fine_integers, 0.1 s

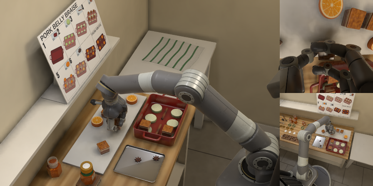R 711 103 68, 9 -22 -97, 35 -90 24, 41, tips 0 -33 176, 30 -21 141, 0 31 182, -30 -21 141. Base. Camera -219 1076 1376, 48 -59 -65, -78 -62 -1
71058,10305,6789,28510,5377,739,4117,0,-3301,17584,3034,-2111,14085,0,3146,18157,-3034,-2113,14084,0,0,0

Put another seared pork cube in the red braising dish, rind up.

70388,9188,10518,28511,5364,722,2616,0,-3017,17574,3034,-2131,14121,0,2903,18110,-3034,-2132,14121,10,-2,-2
